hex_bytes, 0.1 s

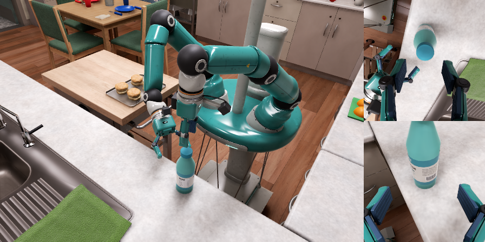R -3 646 645, 38 42 -82, -91 0 -42, 96. L 33 500 572, 0 100 0, -36 0 -93, 56. Camera 731, 2 62 79, 100 -3 0

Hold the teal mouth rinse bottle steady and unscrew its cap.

8008008008008008000008008008008008008006BB
